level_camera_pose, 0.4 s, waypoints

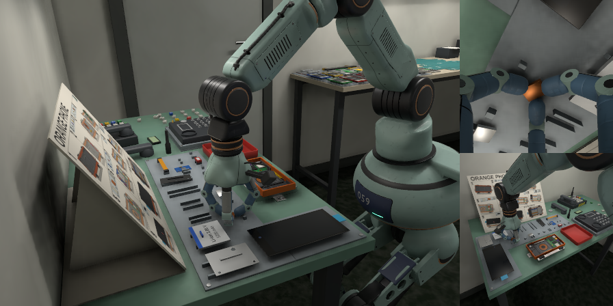R -16 392 599, -1 100 0, -90 0 -43, 18, tips 0 -18 132, 13 7 132, -15 10 132. Base. Camera 394, -2 38 92, 100 4 0
R496598400499600500410500457018t500500500i500500500m500500500 B500500500

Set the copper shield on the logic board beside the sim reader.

R498588407499600500415500448003t500504498i498499500m504496498
